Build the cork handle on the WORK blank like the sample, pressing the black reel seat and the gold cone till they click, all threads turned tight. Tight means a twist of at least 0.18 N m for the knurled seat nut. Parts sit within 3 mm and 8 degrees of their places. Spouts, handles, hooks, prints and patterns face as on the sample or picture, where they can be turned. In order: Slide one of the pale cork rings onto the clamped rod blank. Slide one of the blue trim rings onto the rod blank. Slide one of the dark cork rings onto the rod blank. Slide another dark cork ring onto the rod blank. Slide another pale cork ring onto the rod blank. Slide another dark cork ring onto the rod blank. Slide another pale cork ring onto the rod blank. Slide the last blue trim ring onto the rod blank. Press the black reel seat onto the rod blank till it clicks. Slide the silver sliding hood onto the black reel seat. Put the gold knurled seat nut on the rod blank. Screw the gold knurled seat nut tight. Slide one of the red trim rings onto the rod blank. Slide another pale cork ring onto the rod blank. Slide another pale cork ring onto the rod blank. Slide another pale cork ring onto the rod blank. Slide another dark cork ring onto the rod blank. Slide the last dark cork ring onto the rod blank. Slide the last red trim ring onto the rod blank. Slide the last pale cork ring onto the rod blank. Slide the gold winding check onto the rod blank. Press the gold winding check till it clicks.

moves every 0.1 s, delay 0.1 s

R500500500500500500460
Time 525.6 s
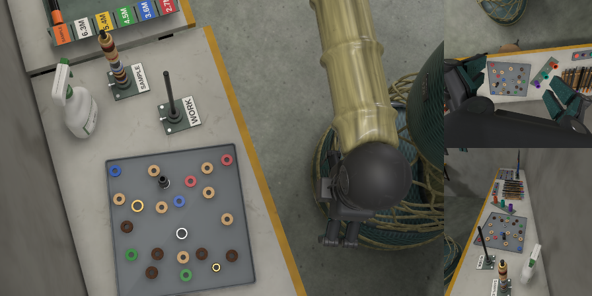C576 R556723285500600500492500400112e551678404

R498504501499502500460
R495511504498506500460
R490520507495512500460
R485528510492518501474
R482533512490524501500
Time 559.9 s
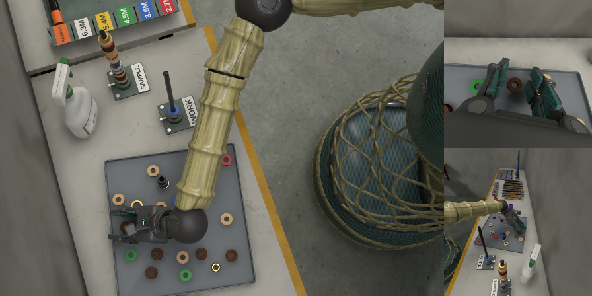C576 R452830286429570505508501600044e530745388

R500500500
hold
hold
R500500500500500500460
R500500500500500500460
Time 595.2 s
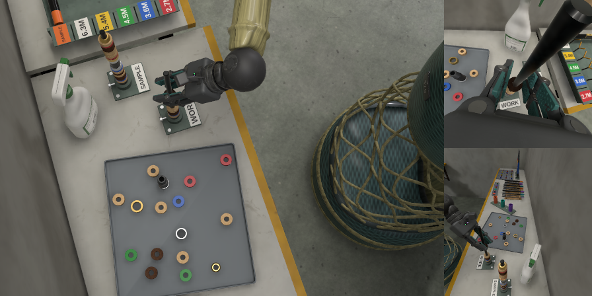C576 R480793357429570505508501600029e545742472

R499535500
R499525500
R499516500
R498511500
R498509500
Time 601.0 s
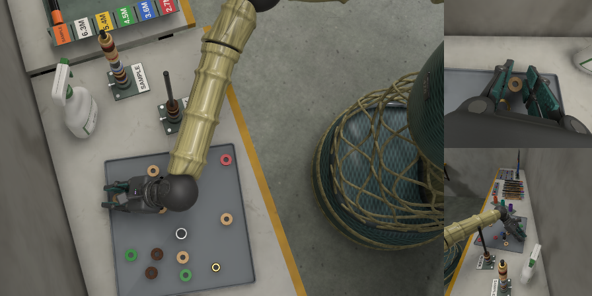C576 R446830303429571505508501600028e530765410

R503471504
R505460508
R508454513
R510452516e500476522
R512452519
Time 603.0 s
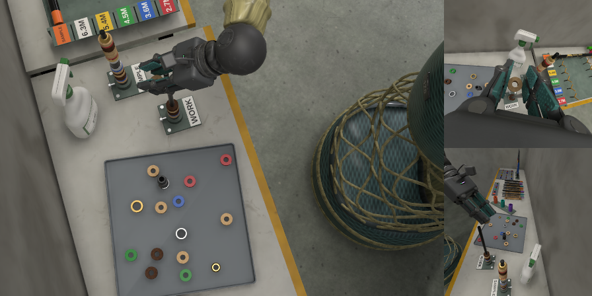C576 R477751353429570505508501600028e545723467

R505504508
hold
hold
hold
R501503500
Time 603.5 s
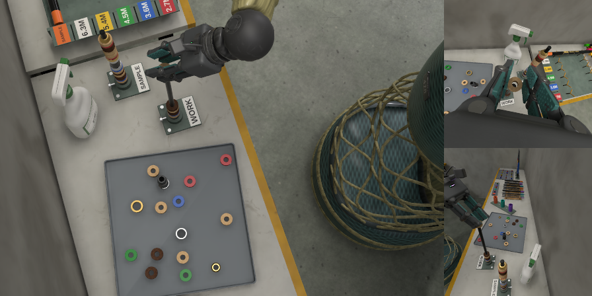C576 R480752357429571505508501600028e547723471

R501506500
R501508500
R500509499
R500514499
R499520500
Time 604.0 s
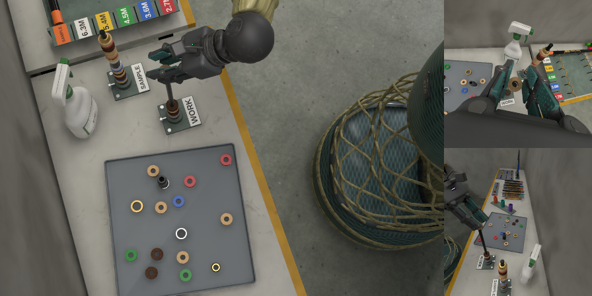C576 R480755357429570505508501600028e547725472

R499529500
R499536500e497522501
R499542500
R499544500
R499543500
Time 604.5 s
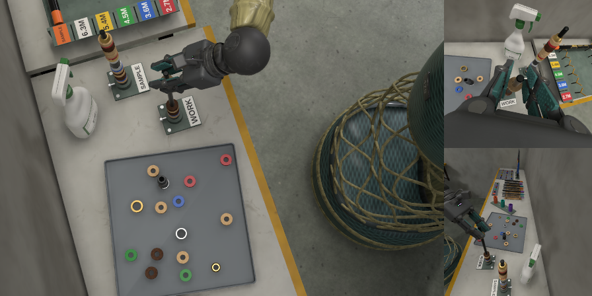C576 R480771357429571505508501600028e546733472

R499543500
R499544500
R499544500e499525501
R499542500e498527499
R499538500
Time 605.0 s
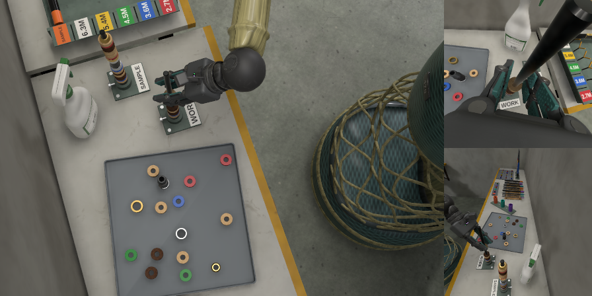C576 R480793357429570505508501600028e545744472

R499528500
R499521500
R499514500
R498510500
R498511500
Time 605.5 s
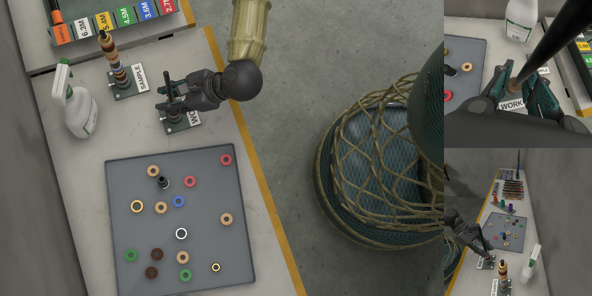C576 R480805357429570505508501600028e545752472

R497512500
hold
R497512500
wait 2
R499506500
R500501500500500500516
R500500500
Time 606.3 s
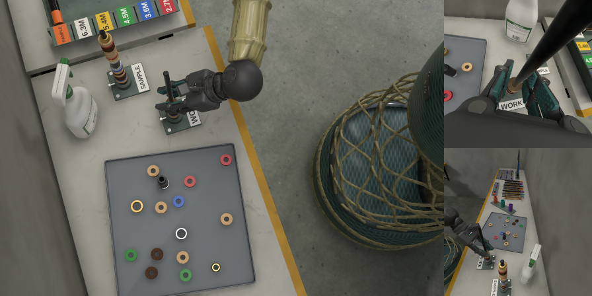C576 R480805357429570505508501600028e545752472

hold
hold
hold
hold
R508502499
R516505498
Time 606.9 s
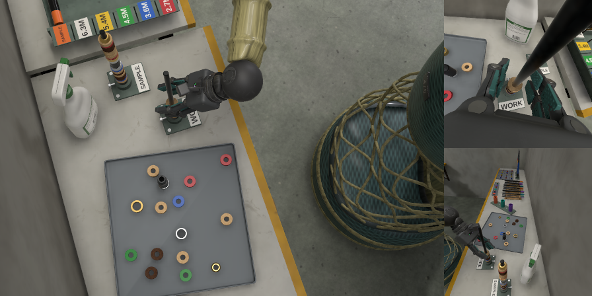C576 R480805357429570505508501600044e545751472

R526509497
R531512496
R528511490500501499500
R520509482500503499500
R509507468500508500500e481513462
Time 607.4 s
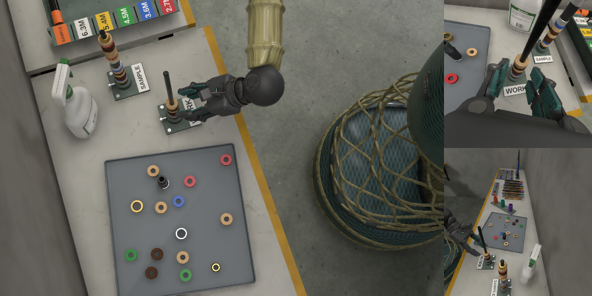C576 R492810355429570505509501600044e545754471

R501505457500512500500
R494504451500515500500
R490502450500517500500
R489502451500518500500e480490426
R489503453500518500500e483466422
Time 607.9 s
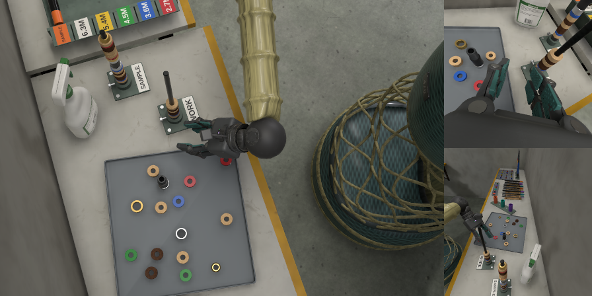C576 R493813334433571521531501595044e533760441

R488505452500518500500e488459421
R487508453500517500500
R486512458500514500500
R488520466500510500500
R490518480499506500500
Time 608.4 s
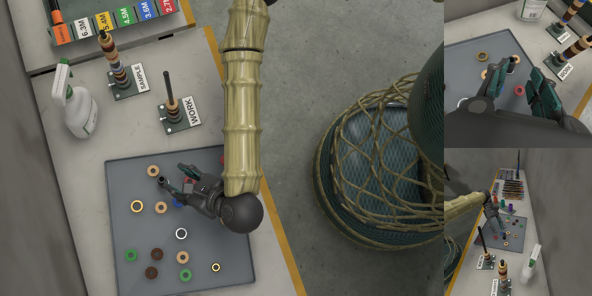C576 R487817308443571542560500580044e529751402

R494516492
R497510499
R499504500500499501500
hold
hold
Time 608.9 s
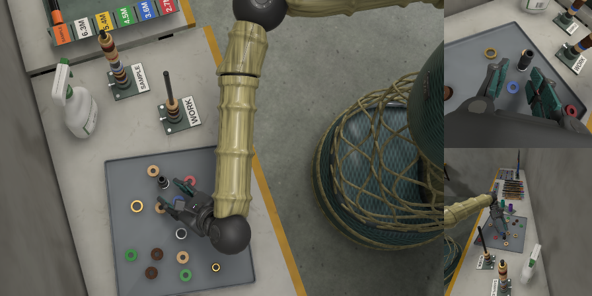C576 R483824303446571545564501577044e530756393

R500506501500500500494
R500512500e500467488
R501515499e500467485
R501509500e500490494
R501510500
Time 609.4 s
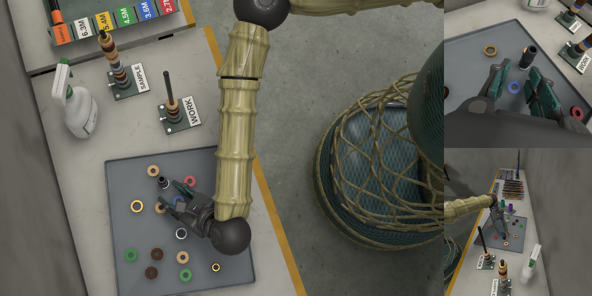C576 R483827302445570545564501577038e530748389

R498504501
hold
hold
R500500501
hold
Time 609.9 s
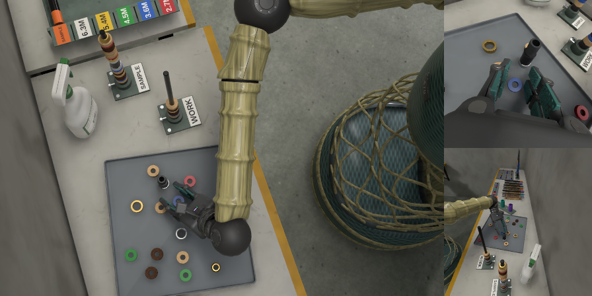C576 R484830302445571545564501577038e530749389

R501500500500500500462
hold
R500500500
hold
R500498500
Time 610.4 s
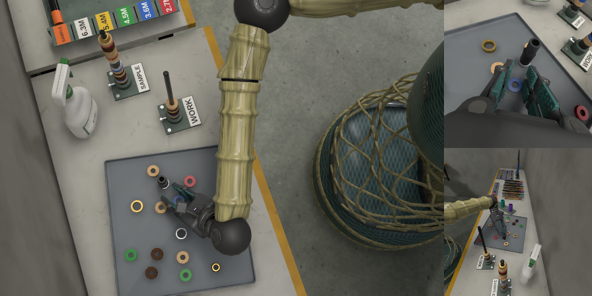C576 R484830302445571545564501577028e530750389

R500493500
R500485501
R500473504500499500500
R500463507500497500500
R499456511500495500500
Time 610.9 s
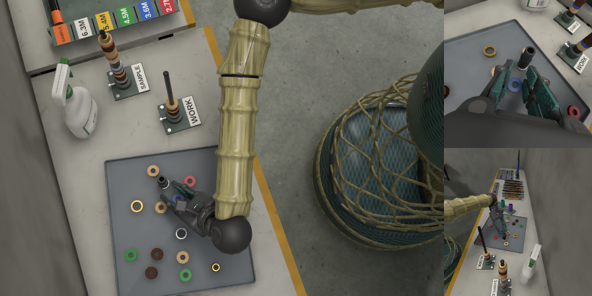C576 R484824303445570544563501577028e530745391

R499453515500493500500
R499452518500492499500
R499453521500491499500
R498454523500489500500
R498455524500488500500
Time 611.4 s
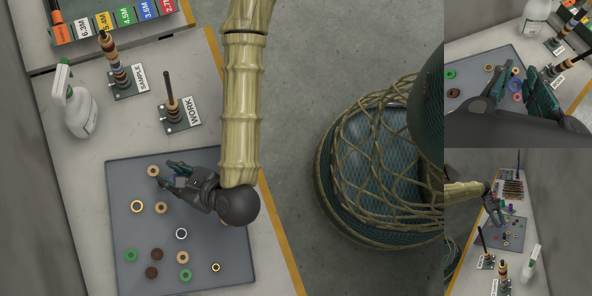C576 R483799312439571536552501585028e530728407

R499456526501488500500
R499457526500488500500
R498458527500489500500e512479545
R498458529500489500500
R498459531500489500500
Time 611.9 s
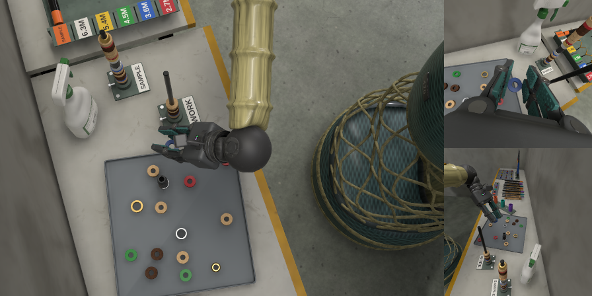C576 R482775326432570521531501595028e536713431

R498460532500489500500
R498464535500490500500
R498469538500492500500
R498478539500494500500
R498487537501495500500e519501539
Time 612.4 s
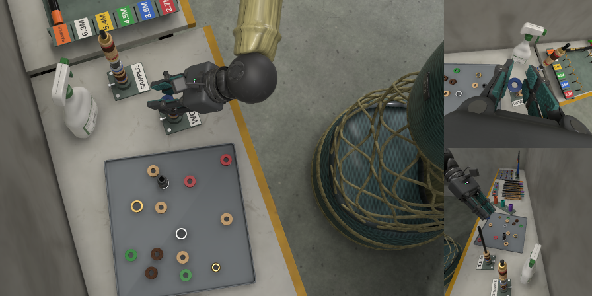C576 R481755344429570508513501599028e546704457

R498497528e512507528
R499503518e507506517
R499504508e503502507
hold
hold
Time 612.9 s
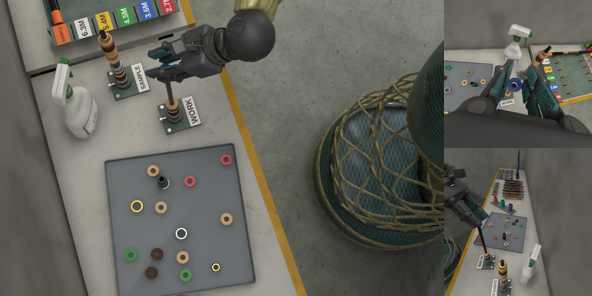C576 R480752357429570505508501600028e552705470

hold
R500503500
R500506500
R500508500
R500509499
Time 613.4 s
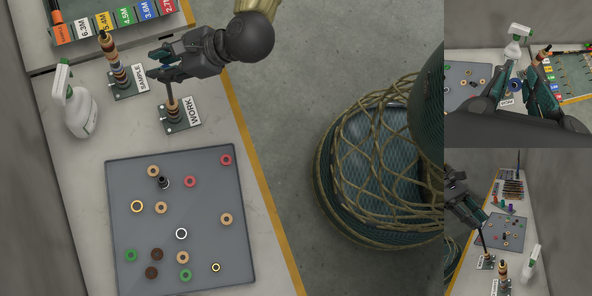C576 R480754357429570506508500600028e552706470

R500513499
R500519500
R500527500
R500536500
R500545500
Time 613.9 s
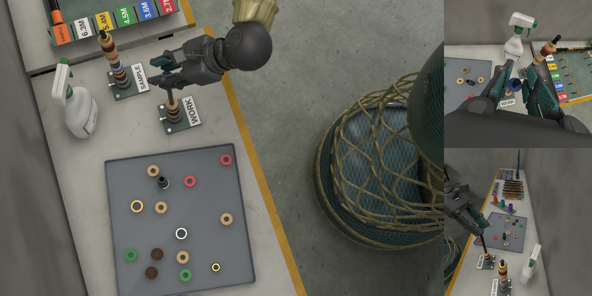C576 R480765357429570505508501600028e550710470

R500550499e491528499
R500552499e491531499
R500551500
R501545500
R501537499
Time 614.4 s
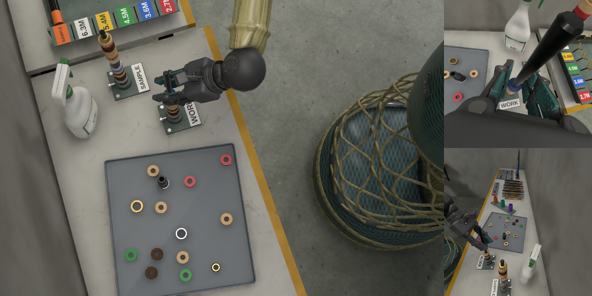C576 R479792357429570506508500600028e546724469

R501526499
R500517500
R500510500
R499507500
hold
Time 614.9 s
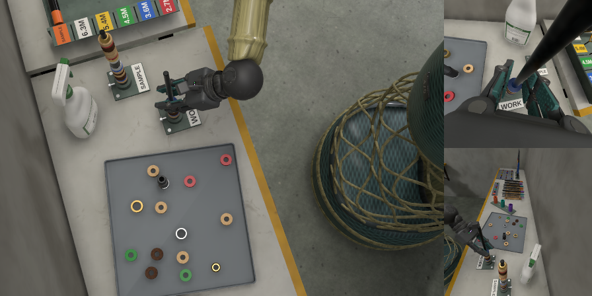C576 R479803357429570505508501600028e544731468

hold
R500504500500500499516
hold
R499502500
hold
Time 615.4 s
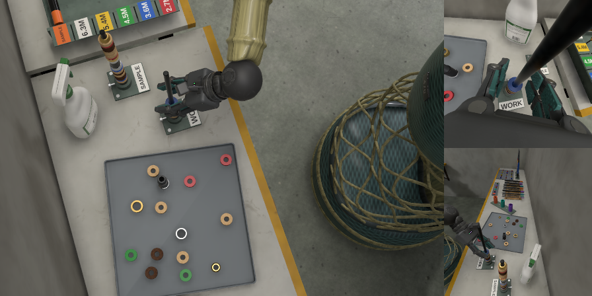C576 R479804357429571505508501600044e544732468

hold
hold
hold
R508498499
R518496498
R529494497
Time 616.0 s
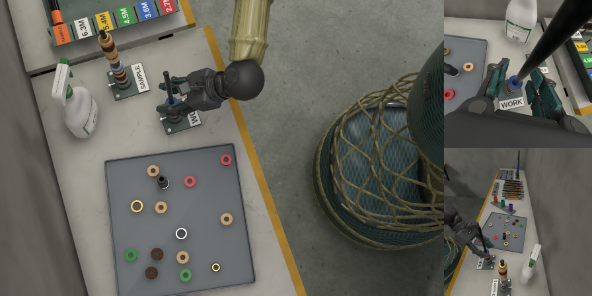C576 R482803357429570505508501600044e544732468

R535493495
R530493488
R520494480e492500485
R504496468
R491498459
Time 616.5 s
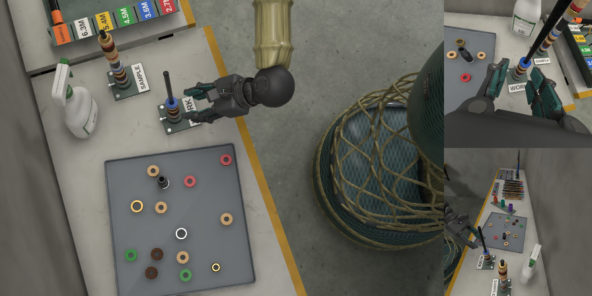C576 R496800351429570505508501600044e543730466

R480498453
R475500452
R472503453
R470507454
R471513458
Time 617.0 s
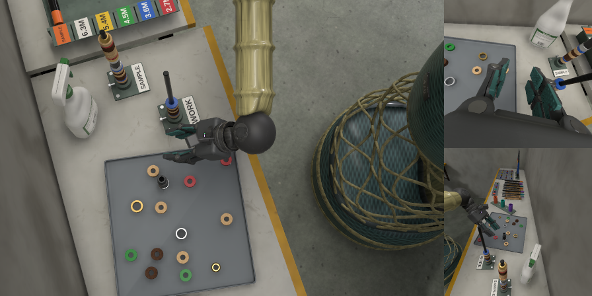C576 R484800326430571506509500600044e534731441

R475518466
R482519480
R490517491
R496510498
hold
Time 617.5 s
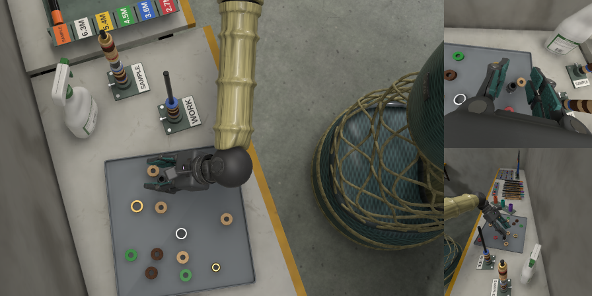C576 R474809313430571506509500600044e530737425

hold
R500500500
R500502500
R500509500
R500518500
R500527500
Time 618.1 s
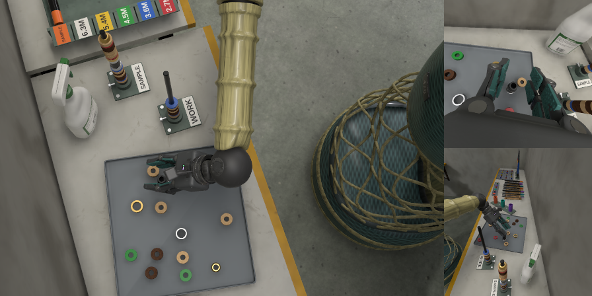C576 R474811313429571505508501600044e530739425

R500530500
R500527500
R500521500
R501513500
R501507499
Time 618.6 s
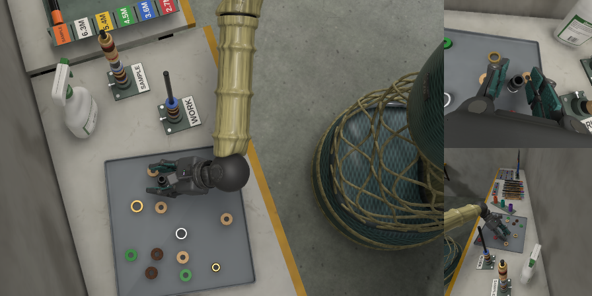C576 R474825313429570506508501600044e529747423

hold
hold
hold
R500499500499500500460
R500500500499500500460
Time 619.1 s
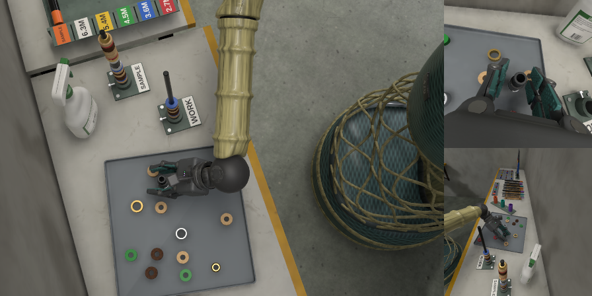C576 R474827313429571505508501600044e529748423

R500500500500500500460
hold
R500500500
hold
R501496500
R501488501
